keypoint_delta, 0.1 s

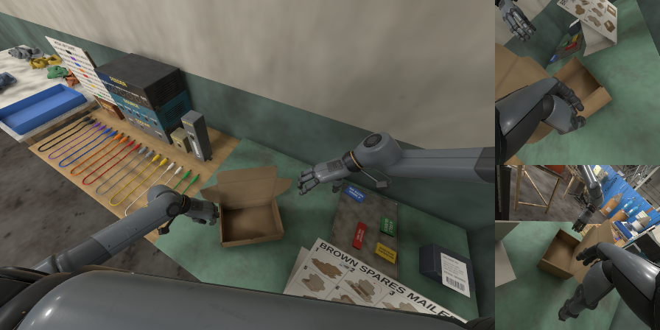R 245 544 304, 1 100 0, -100 1 3, 96, tips 17 -11 122, 29 104 124, 6 105 125, -18 105 121. L -156 690 245, -1 100 1, -99 -1 -11, 9, tips 16 -34 123, 25 -60 125, 6 -60 124, -14 -60 121. Base. Camera 1589, 0 80 60, 100 0 0

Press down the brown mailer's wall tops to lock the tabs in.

R501500499t500500500i500500500m500500500r500500500 L500500499505499501496499500t500500500i500500500m500500500r500499500 B500500500
